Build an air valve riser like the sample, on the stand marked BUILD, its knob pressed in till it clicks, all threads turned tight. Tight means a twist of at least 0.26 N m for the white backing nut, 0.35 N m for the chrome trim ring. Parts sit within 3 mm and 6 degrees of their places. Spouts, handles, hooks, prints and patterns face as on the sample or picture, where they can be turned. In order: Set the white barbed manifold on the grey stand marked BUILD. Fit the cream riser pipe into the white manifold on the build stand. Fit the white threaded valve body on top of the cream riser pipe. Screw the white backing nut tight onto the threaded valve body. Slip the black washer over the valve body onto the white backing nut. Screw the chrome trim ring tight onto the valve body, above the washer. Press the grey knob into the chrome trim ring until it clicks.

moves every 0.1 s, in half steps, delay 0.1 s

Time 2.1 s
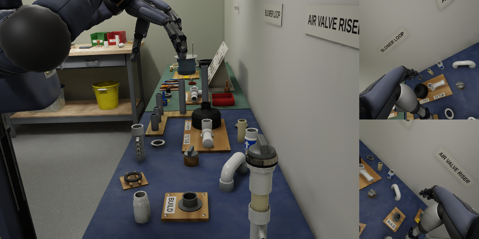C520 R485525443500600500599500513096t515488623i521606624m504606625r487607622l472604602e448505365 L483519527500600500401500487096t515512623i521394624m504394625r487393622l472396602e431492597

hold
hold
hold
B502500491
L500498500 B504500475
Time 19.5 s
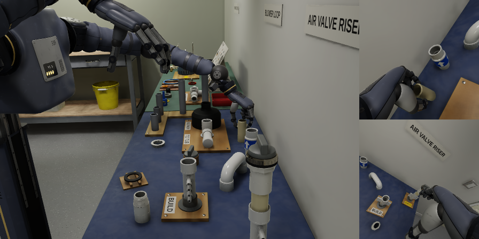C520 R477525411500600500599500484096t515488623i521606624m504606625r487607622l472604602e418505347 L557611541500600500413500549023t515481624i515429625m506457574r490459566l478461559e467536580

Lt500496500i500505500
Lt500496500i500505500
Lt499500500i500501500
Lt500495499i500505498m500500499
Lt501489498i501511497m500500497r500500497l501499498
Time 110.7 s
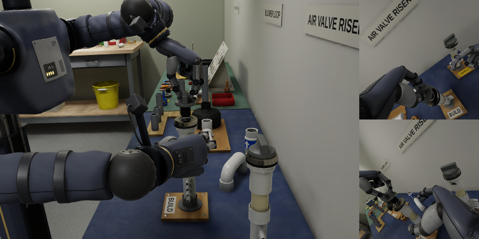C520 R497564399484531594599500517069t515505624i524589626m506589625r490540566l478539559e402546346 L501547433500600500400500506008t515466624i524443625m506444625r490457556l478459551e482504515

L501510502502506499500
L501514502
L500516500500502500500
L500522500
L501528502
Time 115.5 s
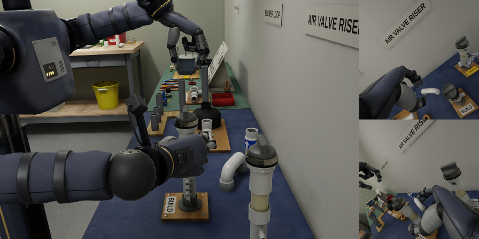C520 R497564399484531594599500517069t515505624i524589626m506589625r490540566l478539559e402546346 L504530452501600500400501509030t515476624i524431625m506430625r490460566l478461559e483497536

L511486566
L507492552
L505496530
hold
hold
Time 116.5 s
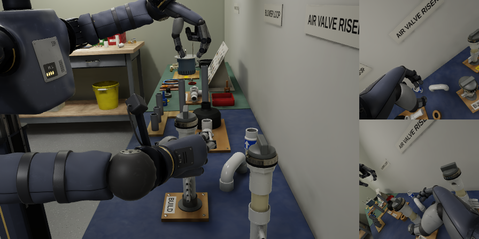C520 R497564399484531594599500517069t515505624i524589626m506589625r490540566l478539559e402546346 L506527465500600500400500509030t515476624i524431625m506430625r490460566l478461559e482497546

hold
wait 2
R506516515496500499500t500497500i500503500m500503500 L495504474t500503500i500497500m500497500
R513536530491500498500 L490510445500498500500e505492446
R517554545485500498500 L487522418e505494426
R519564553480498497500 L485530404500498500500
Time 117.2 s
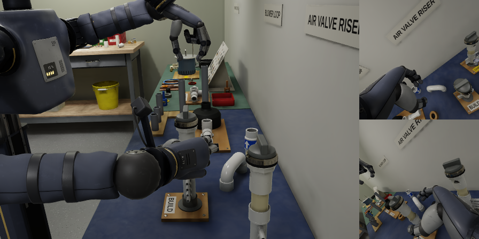C520 R499569403484535592599500517074t515502624i524591626m506592625r490540566l478539559e404547347 L505528457500600500400500509035t515478624i524428625m506428625r490460566l478461559e482497541

R521564557478498496500 L483544405500496500500
R521562557478500496500 L486556415
R515552552482500497500 L489566434498496499500
R508540543487500498500 L491566455
R503522526 L495554476500498500500
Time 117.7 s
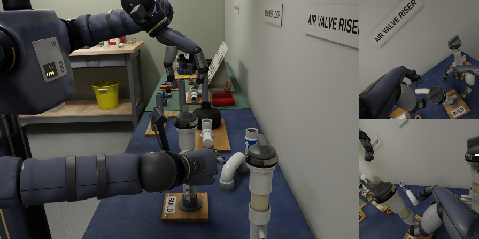C520 R504587418484552584598500518075t515502624i524591626m506592625r490540566l478539559e412553352 L501544434500600500400500505036t515479624i524428625m506427625r490460566l478461559e483504516

L498538492500498500500e500512494
L498520499
R498500499 L498506501
hold
R500500500
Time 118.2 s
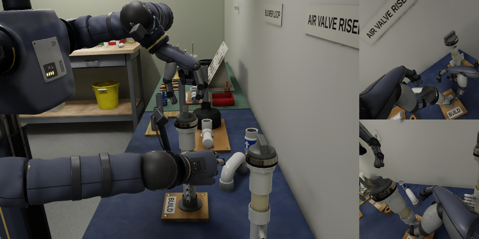C520 R504587419485553583598500518075t515502624i524591626m506592625r490540566l478539559e412553353 L500550433500600500400500505036t515479624i524428625m506427625r490460566l478461559e483505515

R499502504t500506500i500497500m500496500 L501502502t500496500i500504500m500504500
R497512520m500495500 L500516500t500495500m500505500
R492524538t500506500i500497500m500495500e506506507 L499528498500498500500i500505500
R491526542t500506500i500497500m500495500 L499528498t500496500i500505500m500505500
R494522537t500505500i500496500m500495500 L499522498t500497500i500505500m500505500
R494520531t500505500m500495500 Lt500497500i500505500m500505500
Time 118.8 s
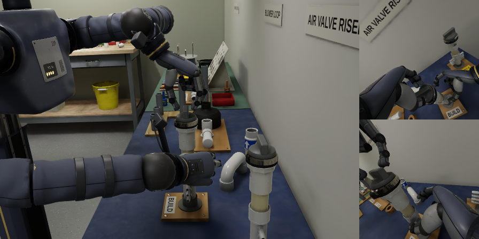C520 R502592426484553583598500518062t515510624i524587626m506585625r490540566l478539559e413555354 L501555433500600500400500504024t515473624i524434625m506434625r490460566l478461559e483508514

R495516524t500504500i500496500m500495500 Lt500496500i500505500m500505500
R495512518t500504500i500496500m500495500 Lt500496500i500505500m500505500
R497508511t500504500i500496500m500495500 Lt500496500i500505500m500505500
Rt500504500i500495500m500495500 Lt500496500i500505500m500505500
R501500502i500495500m500495500 Lt500496500i500505500m500505500
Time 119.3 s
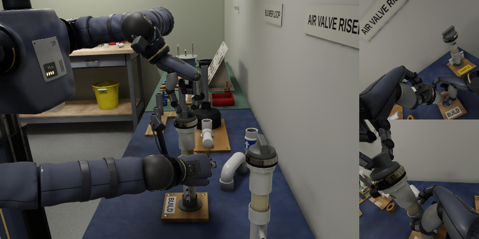C520 R501596431484553583598500518050t515515624i524582626m506578625r490540566l478539559e413557356 L500556432500600500400500504013t515469624i524441625m506441625r490460566l478461559e483509514

Rt500498500i500495500m500495500 Lt500499500i500501500m500501500
Ri500494500m500495500 Lt500494498i499502499m500502498
R500500500i500494500m500495500 L501502502t501488496i499504498m500504497r500500497l500500498
Ri500494500m500495500 Lt501485495i499507497m500507496l501500497
Ri500494500m500495500 Lt501487496r500500497
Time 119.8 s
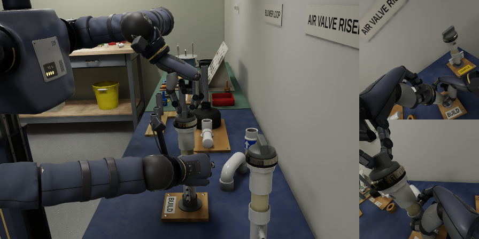C520 R502596432485553583598500518042t515514624i524573626m506570625r490540566l478539559e414557356 L500556433500600500400500504009t515466624i524443625m506442625r490460564l478460558e483509515

Ri500494500m500495500 Lt501487496i498507497r500500497l501499498
Ri500494499m500500499 Li498507498r500500497l501500498
Rt500502500i500498499m500499499 Ll500500498
Rt500508500i499497499m500496499 Lr500500497l500500498
Rt501513499i499494499m500493499r500500497l500500498
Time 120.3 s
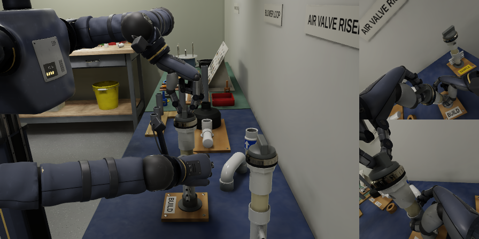C520 R502596432485553583598500518038t515514624i524568625m506568625r490540566l478539559e414557356 L500556433500600500400500504008t515466624i523443625m507443625r490460560l479460554e483509515

R500500500500498500500t501516498i499492498m500492497l501500497 Lr500499497l500499498
R500500500500492500500 L500502500500502500500
R501500502500488500500t501516498i499490498m499490497r500500497l501501498 L500504500500504500500
R501498502500490500500l501501498 Lr499499499l500499498
R500498500m499491498r500500497l500500498
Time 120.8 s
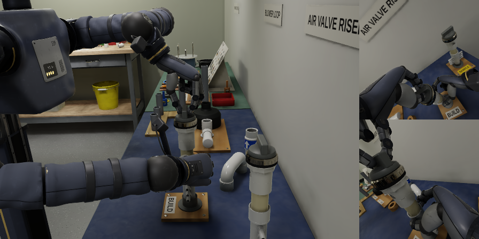C520 R502596432479553582597500524036t515516625i524567626m506567626r491540561l479540555e416558357 L501556433500600500400500506008t515467624i523443625m507443625r490459557l478459552e483509515

Rm500491497r500500497l500500498
Lm499506498r500498499
Rt500512498i499493498m500493498l500500499
Rt500504499i500498499m500498499r500500501
Rt500499500i500501500m499501500l500500501
Rt500498500i500502500m499502500
Rt500497500i500503500m500503500
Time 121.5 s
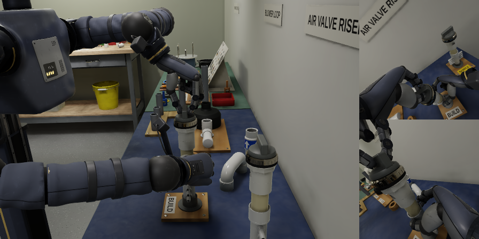C520 R502596432479553582597500525039t515514624i524568626m506568626r491540560l479540554e416558357 L500556433500600500400500506008t515467624i523443625m506443625r490457556l478458551e483509515

Rt500496500i500504500m500504500
Rt500490499i500516499m500516499r500500502l500500502
Rt500488500i499519500m500519500
Rt500493500m500515499
Rt500499501i499506500r500500502l500500502
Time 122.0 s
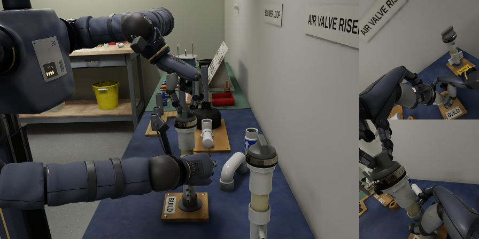C520 R501595432479553582597500525067t515503624i524586626m506585626r491540562l478540556e416558357 L500556433500600500400500506008t515466624i523443625m506443625r490457556l478458551e483509515

Rt500502500
Rt500502500r499500502l500500502
R501498498r499500502
R504494491r500500502l500500501
R505488480r500500502 L500506500
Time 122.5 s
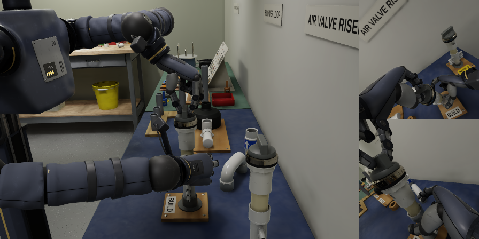C520 R502595431479553582597500525069t515504625i523589626m506589625r490540565l478540558e416558357 L500556433500600500400500506008t515466624i523443625m506443625r490457556l478458551e483509515

R509478466 L500512500
R513468452l501499501 L498520501
R509456443 L498526501
R503446439 L498532501
R495440431e481460470 L501536502
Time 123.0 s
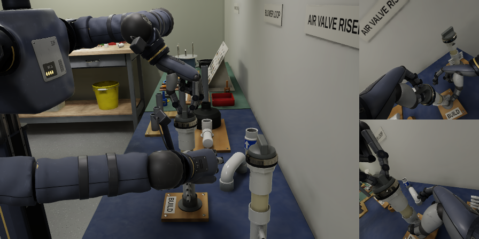C520 R503585418479553582597500525069t515505625i523589626m506589625r490540566l479539559e414552353 L500556432502600499400502505008t515466624i523443625m506443625r490457556l478458551e483509515

R487442427
R483452434 L500526500
R483464449 L498516501
R491482469 L500508500
L501502502
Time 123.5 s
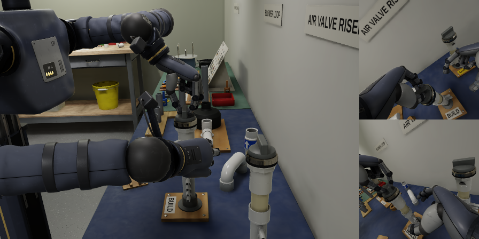C520 R499573404479553582597500525069t515505625i523589626m506589625r490540566l479539559e408545347 L500556432501600499400501506008t515466624i523443625m506443625r490457556l478458551e483510515

hold
R501500502
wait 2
L500502500t501490497i499505498m500505498
L500500500t500497499i500502499m500502499
Lt500501500i500499500m500499500
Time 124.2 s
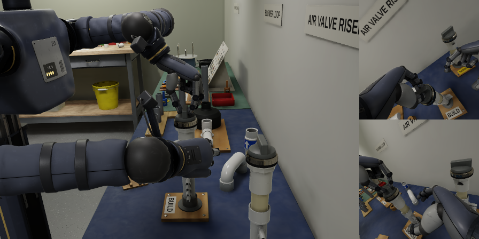C520 R499573403479553582597500525069t515505625i523589626m506589625r490540566l479539559e407545347 L501556433500600500400500506009t515467624i523443625m506443625r490457556l478458551e483509515

L498498501t500502500i500498500m500498500
L498490501t500503500i500496500m500496500
L500478500t500504500i500496500m500496500
L500464500t500508500i500489500m500490500r500502504l500501504
L501454502t500505500i500491500r500501503l500501503e496470501
L500444508r500502507l501502506
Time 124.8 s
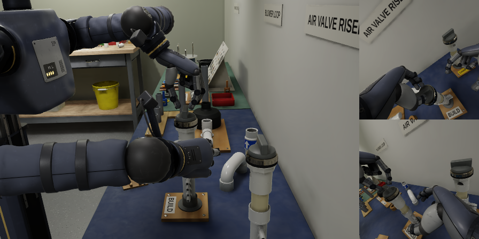C520 R499573403479553582597500525069t515505625i523589626m506589625r490540566l479539559e407545347 L500550433500600500400500506024t515474624i524435625m506435625r490458558l478459552e483505515

L503436518t500501500r500501504l500500503
L507434540m500499500r500500504l500500503
L509438560r500500502l500500502
L513448573r500500502e500462571
L513460582r500500502e494454581
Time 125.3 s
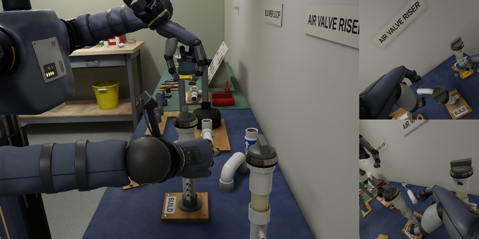C520 R499573403479553582597500525069t515505625i523589626m506589625r490540566l479539559e407545347 L502535440500600500400500506030t515476624i524430625m506431625r490459563l478460557e483499522

L514470583r500500502l500500501e493470583
L513480580r500501501e493492577
L511486568r500501501e494500564
L509492554
L505496530l501501501
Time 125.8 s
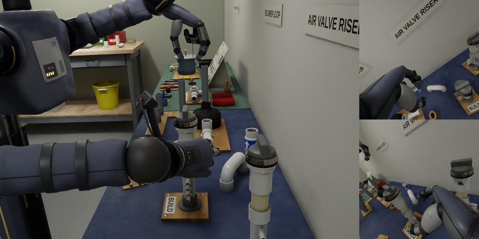C520 R499573403479553582597500525069t515505625i523589626m506589625r490540566l479539559e407545347 L505527463500600500400500506030t515476624i524430625m506430625r490460566l478460559e481493545

hold
hold
hold
hold
hold
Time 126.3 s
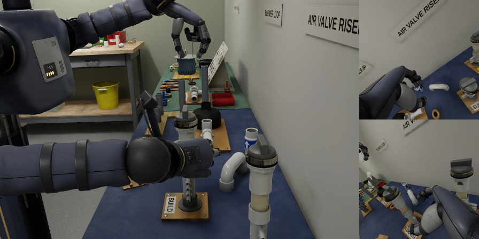C520 R499573403479553582597500525069t515505625i523589626m506589625r490540566l479539559e407545347 L506527465500600500400500506030t515476624i524430625m506430625r490460566l479461560e480493546

hold
hold
hold
hold
hold
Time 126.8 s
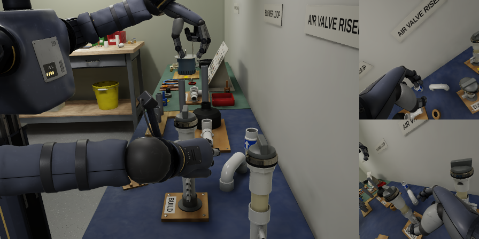C520 R499573403479553582597500525069t515505625i523589626m506589625r490540566l479539559e407545347 L506527465500600500400500505030t515476624i524430625m506430625r490460566l479461560e480493546

hold
hold
hold
hold
hold
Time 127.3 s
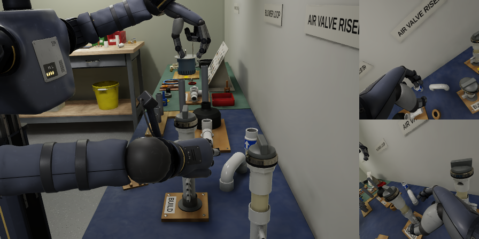C520 R499573403479553582597500525069t515505625i523589626m506589625r490540566l479539559e407545347 L506527465500600500400500505030t515476624i524430625m506430625r490460566l479461560e480493546

done
